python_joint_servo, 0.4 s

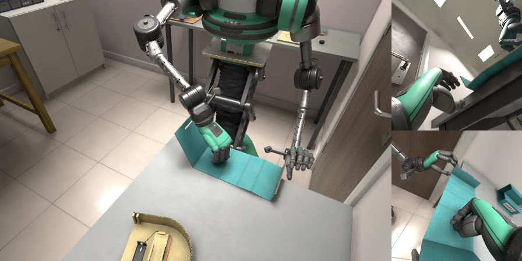R joints 78 10 -92 67 90 -47 -24, 516 108 816, -4 -5 -100, 25 97 -6, 0, tips 12 43 123, 23 47 125, 4 53 124, -13 51 122, -27 53 109. L joints 0 22 -9 61 23 77 2, 474 344 803, 100 1 5, 5 1 -100, 35, tips 15 -22 124, 21 -71 125, 4 -72 125, -13 -72 122, -28 -74 109. Torso joints 260. Base. Camera 1034 248 1405, -68 -29 -67, -40 92 1
right.servo_j([1.366, 0.179, -1.604, 1.163, 1.574, -0.824, -0.411])
right.gripper.move(0.000)
right.move_thumb(0.012, 0.043, 0.123)
right.move_index(0.023, 0.047, 0.125)
right.move_middle(0.004, 0.053, 0.124)
right.move_ring(-0.013, 0.051, 0.122)
right.move_little(-0.027, 0.053, 0.109)
left.servo_j([-0.005, 0.392, -0.164, 1.063, 0.409, 1.339, 0.038])
left.gripper.move(0.035)
left.move_thumb(0.015, -0.022, 0.124)
left.move_index(0.021, -0.071, 0.125)
left.move_middle(0.004, -0.072, 0.125)
left.move_ring(-0.013, -0.072, 0.122)
left.move_little(-0.028, -0.074, 0.109)
torso.move(0.260)
base.move(0.000, 0.000, 0.000)

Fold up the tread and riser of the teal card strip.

right.servo_j([1.358, 0.175, -1.608, 1.151, 1.575, -0.823, -0.419])
right.move_thumb(0.013, 0.044, 0.122)
right.move_index(0.023, 0.049, 0.125)
right.move_middle(0.005, 0.053, 0.125)
left.servo_j([0.042, 0.383, -0.174, 1.024, 0.403, 1.328, 0.041])
left.move_thumb(0.014, -0.022, 0.125)
